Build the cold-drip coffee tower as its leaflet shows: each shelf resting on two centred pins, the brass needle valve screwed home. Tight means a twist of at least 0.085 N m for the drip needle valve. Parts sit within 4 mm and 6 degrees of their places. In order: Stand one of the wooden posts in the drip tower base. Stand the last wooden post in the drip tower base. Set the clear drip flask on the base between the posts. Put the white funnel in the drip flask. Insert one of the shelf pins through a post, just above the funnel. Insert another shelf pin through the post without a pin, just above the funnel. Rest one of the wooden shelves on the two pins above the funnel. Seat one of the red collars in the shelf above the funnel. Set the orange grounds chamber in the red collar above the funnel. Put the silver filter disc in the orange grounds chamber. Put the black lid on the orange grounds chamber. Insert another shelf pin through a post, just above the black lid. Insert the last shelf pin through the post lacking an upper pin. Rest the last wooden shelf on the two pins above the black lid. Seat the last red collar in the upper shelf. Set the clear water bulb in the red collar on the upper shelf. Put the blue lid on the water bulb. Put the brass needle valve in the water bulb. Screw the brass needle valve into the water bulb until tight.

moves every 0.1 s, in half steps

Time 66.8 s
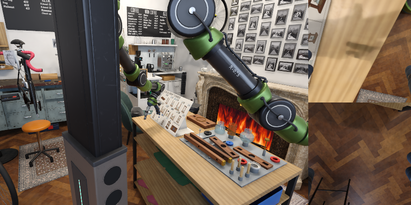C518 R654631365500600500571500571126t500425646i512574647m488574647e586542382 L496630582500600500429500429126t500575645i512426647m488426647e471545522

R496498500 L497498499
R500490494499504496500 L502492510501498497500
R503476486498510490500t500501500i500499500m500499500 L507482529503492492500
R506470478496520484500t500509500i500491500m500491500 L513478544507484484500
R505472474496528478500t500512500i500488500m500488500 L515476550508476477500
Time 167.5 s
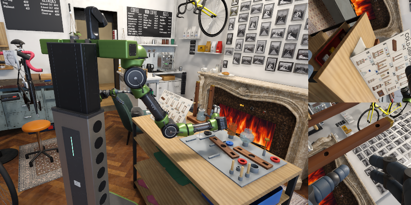C518 R615610569524465590527413459028t500477646i512522647m488522647e522616498 L433616653589540521545416469126t500575645i512426647m488426647e372627563

R521498418534532515500
R519498417533534513500
R518498415531534513500
R515498414530534516500
R515496412528536517500
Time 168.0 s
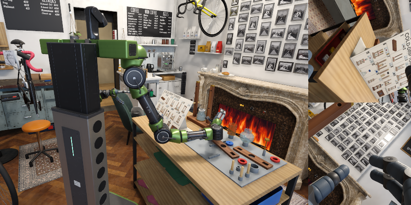C518 R620609551550450571523429434028t500477646i512522647m488522647e512622493 L433616653589540521545416469126t500575645i512426647m488426647e372627563

R511496409529536519500
R511496408527538519500
R508494406525536520500
R505492403521536522500
R502492402522536523500
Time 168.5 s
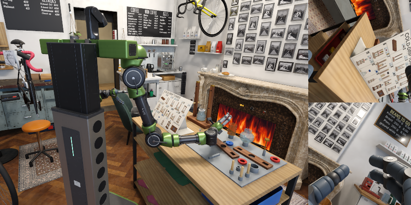C518 R624608530574449544512445417028t500477646i512522647m488522647e499627490 L433616653589540521545416469126t500575645i512426647m488426647e372627563

R499490399521536526500
R497490400520534529500
R492488400519532531500
R490488399520530533500
R485486398518528534500
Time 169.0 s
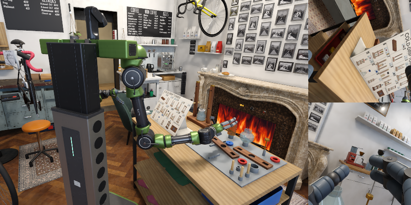C518 R623607507592464518502459409028t500477646i512522647m488522647e488630488 L433616653589540521545416469126t500575645i512426647m488426647e372627563

R484484399518526536500
R480484400519524538500
R478484401520522539500
R474488403521518541500
R472488403523514541500
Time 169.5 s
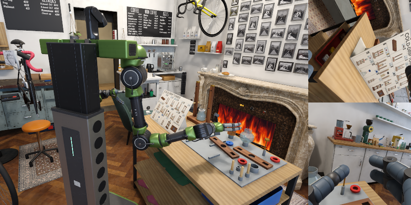C518 R620605488599488501497471404028t500477646i512522647m488522647e483630487 L433616653589540521545416469126t500575645i512426647m488426647e372627563

R469490405524512540500
R465494406524508540500
R460502404527506541500
R456512401526504539500
R453536403527502535500
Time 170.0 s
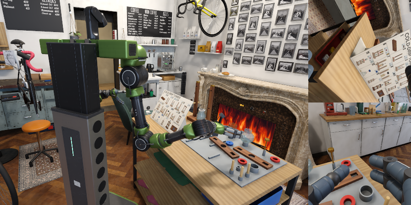C518 R611606465597522496498490401028t500477646i512522647m488522647e486630483 L433616653589540521545416469126t500575645i512426647m488426647e372627563

R451564410523500530500
R459592428517500521500
R470606452511500511500
R481600473504500505500
R490580487
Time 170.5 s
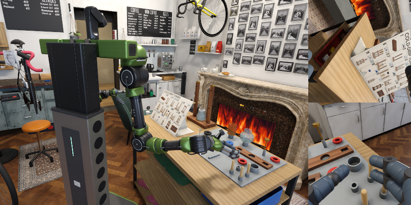C518 R604626453594534499499500400028t500477646i512522647m488522647e483630481 L433616653589540521545416469126t500575645i512426647m488426647e372627563

R496548495
hold
R497506499
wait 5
R500500500
hold
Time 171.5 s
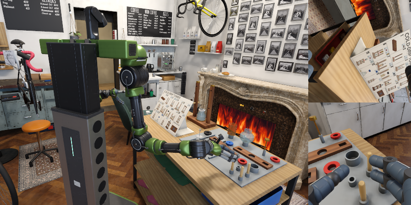C518 R604630452594534499499500400028t500477646i512522647m488522647e482630482 L433616653589540521545416469126t500575645i512426647m488426647e372627563

hold
hold
R497518499
R496536500503500501500
R496548500
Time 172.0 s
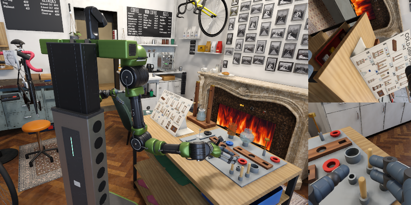C518 R604634453594534499499500400028t500477646i512522647m488522647e481630482 L433616653589540521545416469126t500575645i512426647m488426647e372627563

R497548499
R497544499
R497540499
R497526499
hold
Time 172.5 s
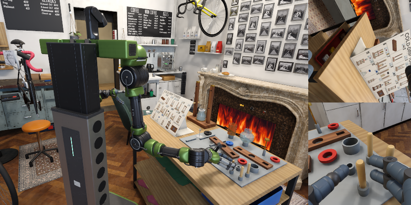C518 R604643453594534499499501400028t500477646i512522647m488522647e480630483 L433616653589540521545416469126t500575645i512426647m488426647e372627563

hold
Rt500505500i500495500m500495500
Ri500494500m500494500
Rt500505500
Rt500505500i500494500m500494500
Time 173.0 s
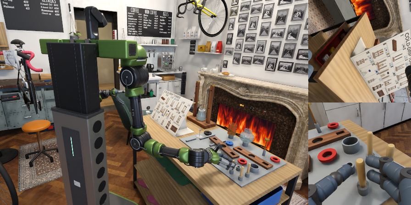C518 R604643453594534499499501400018t500482646i512516647m488517647e480630483 L433616653589540521545416469126t500575645i512426647m488426647e372627563

Rt500505500i500494500m500494500
Rt500505500i500494500m500494500
Rt500505500i500494500m500494500
Rt500501500i500494500m500499500
Rt500503499i500497499m500497499
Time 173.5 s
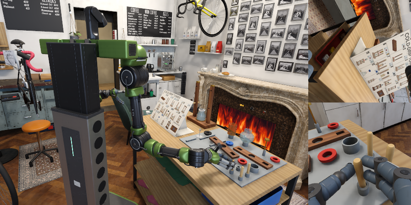C518 R604643453594534499499501400009t500485646i512510648m488512648e480630483 L433616653589540521545416469126t500575645i512426647m488426647e372627563

Rt500506497i500496497m500495497
Ri500497498
Rt500507498i500496498m500495498
Rt500506498
hold
hold
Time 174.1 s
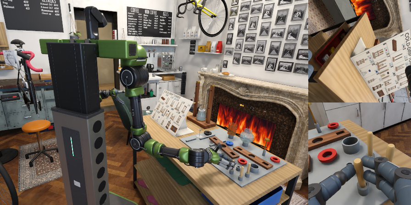C518 R604643453594534499499501400007t500487646i512511647m488512647e480630483 L433616653589540521545416469126t500575645i512426647m488426647e372627563

R499478498
R499458498
R498438501
R498430507499498498500
R495420530495492493500
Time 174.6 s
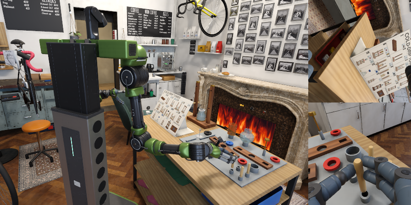C518 R604633454594534500500500400007t500487646i512511647m488511647e481630483 L433616653589540521545416469126t500575645i512426647m488426647e372627563

R492418557493486488500
R490430577488478481500
R489448586486472475500
R491464585484468470500
R492474583484466470500
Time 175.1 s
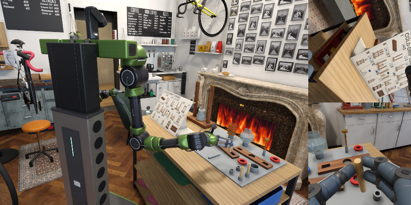C518 R602620471597519514517489402007t500487646i512511647m488511647e479631485 L433616653589540521545416469126t500575645i512426647m488426647e372627563

R493480580484466470500
R493484580484466470500
R493488580484466470500
R493492580482466471500
R493494580482466471500
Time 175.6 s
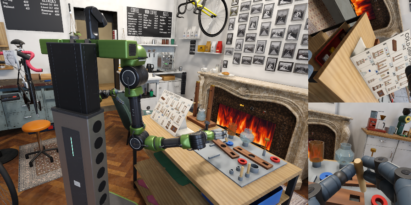C518 R601617487594503535534473410007t500487646i512511647m488511647e478631486 L433616653589540521545416469126t500575645i512426647m488426647e372627563

R493494580482468471500
R494496582484468470500
R494496582484468470500
R494498582482466471500
R494500582482466471500
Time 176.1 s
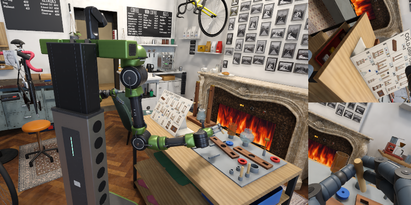C518 R599616508580488559547450427007t500487646i512511647m488511647e482630486 L433616653589540521545416469126t500575645i512426647m488426647e372627563

R494502582482468471500
R493502580482468471500
R493502580482468471500
R493502580482468471500
R491502581481468469500
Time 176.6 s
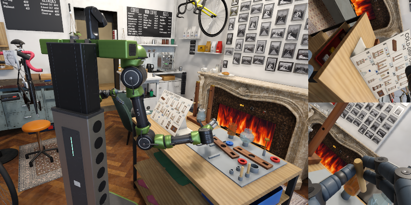C518 R598617527559481578549431447007t500487646i512511647m488511647e488629486 L433616653589540521545416469126t500575645i512426647m488426647e372627563

R489502582481468469500
R489504582482468471500
R489502582482468471500
R489504582482468471500
R488502582481468469500
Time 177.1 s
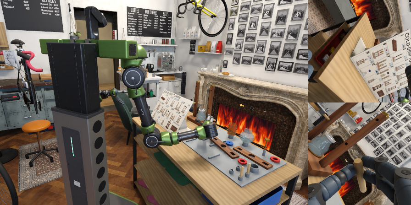C518 R595618545534482592541414468007t500487646i512511647m488511647e497627488 L433616653589540521545416469126t500575645i512426647m488426647e372627563

R488502582484468470500
R488502584484468470500
R490502584484468470500
R490500584481468469500
R493500585481468469500
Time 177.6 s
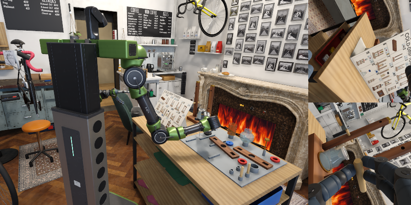C518 R593619564507489599525404488007t500487646i512511647m488511647e508624494 L433616653589540521545416469126t500575645i512426647m488426647e372627563

R494500588484468470500
R502500598484470472500
R512500607485472474500
R525498600487480479500
R534498581492488486500
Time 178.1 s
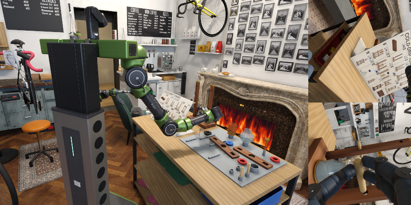C518 R595619586486500599507400501007t500487646i512511647m488511647e521616504 L433616653589540521545416469126t500575645i512426647m488426647e372627563

R536498552
R529496529
R518496512
hold
R500498500
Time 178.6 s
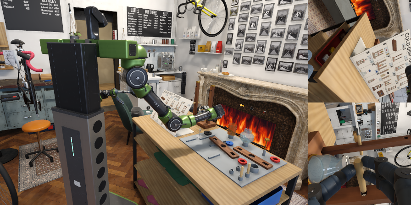C518 R600619591485501599505400502007t500487646i512511647m488511647e528610508 L433616653589540521545416469126t500575645i512426647m488426647e372627563

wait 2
R502500499
R507502502501502497500
R512500504
R513498506
R514498507
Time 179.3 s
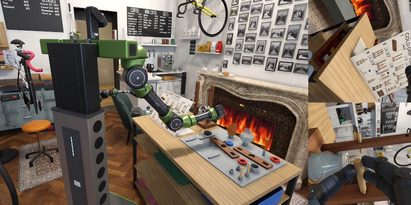C518 R602620592485501599504400501007t500487646i512511647m488511647e529609509 L433616653589540521545416469126t500575645i512426647m488426647e372627563

R514498509
R520498512
R525496514498500501500
R527498515
R527496515
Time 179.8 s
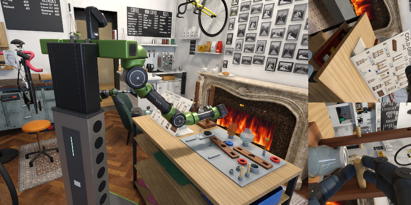C518 R607620595485501599504400502007t500487646i512511647m488512647e534604511 L433616653589540521545416469126t500575645i512426647m488426647e372627563

R522498513
R516498509
hold
R503498501
hold
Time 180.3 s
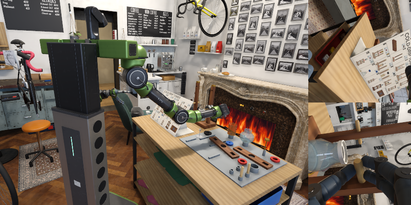C518 R610620597485501599504400502007t500487646i512511647m488512647e538600513 L433616653589540521545416469126t500575645i512426647m488426647e372627563

hold
hold
hold
R495498498
R491498495501500502500t500504499m500496499
R491498495t500501500i500499500m500499500
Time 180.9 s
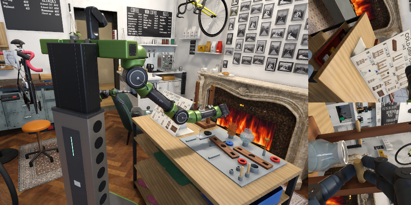C518 R610620596485501599505400502008t500487646i512511647m488512647e537600512 L433616653589540521545416469126t500575645i512426647m488426647e372627563

Rt500499500i500501500m500501500
Rt500498500i500502500m500502500
Rt500497500i500504500m500503500
Rt500496500i500505500m500504500
R493496498t500494500i500508500m500507500
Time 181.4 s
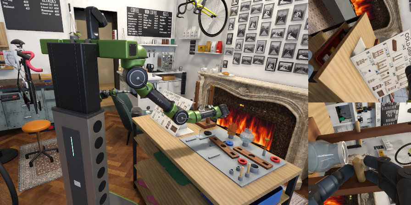C518 R610620596485501599505400502016t500483646i512515647m488516647e537600512 L433616653589540521545416469126t500575645i512426647m488426647e372627563

R481496490m500506499
R467496483
R460494479
R461486479
R473476487
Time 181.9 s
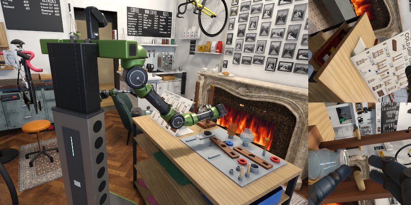C518 R603619593486502599505400502025t500479646i512520647m488521646e531607510 L433616653589540521545416469126t500575645i512426647m488426647e372627563

R487468494
R498474501
R506482504
R509492505
R509496505
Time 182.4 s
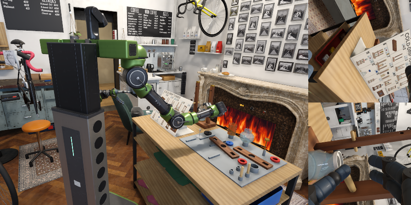C518 R604615593485501599505400502025t500479646i512520647m488521646e532606510 L433616653589540521545416469126t500575645i512426647m488426647e372627563

R509496505
R509496505
R509498505
R509498505
hold
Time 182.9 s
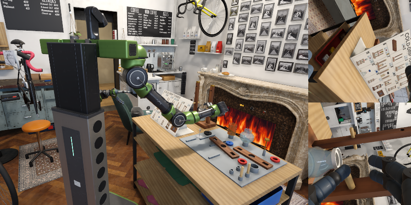C518 R606615595485501599505400502025t500479646i512520647m488521646e534604511 L433616653589540521545416469126t500575645i512426647m488426647e372627563

hold
hold
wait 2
R480498488
R460498475
R443500454498504505500
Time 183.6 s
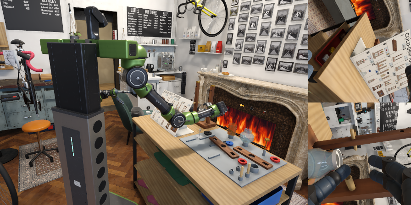C518 R605615594485501599505400502025t500479646i512520647m488521646e532606510 L433616653589540521545416469126t500575645i512426647m488426647e372627563

R439500438497510514500
R452500427496518523500
R467502427497524529500t500497499i500503499m500503500
R484502433496528534500t500488499i500512499m500511500
R492502443498530538500t500480500i500520500m500519500
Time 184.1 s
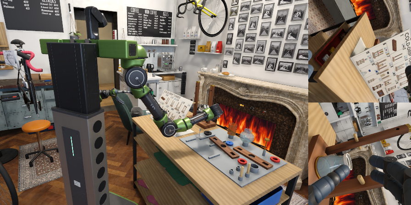C518 R596615580497503600519402504028t500477646i512522647m488522646e519617502 L433616653589540521545416469126t500575645i512426647m488426647e372627563

R498502447500530537500t500479500i500522500m500521500
R501502452501532536500
R503500454501532534500
R504500455503534533500t500497500i500503500
R506500455502534532500
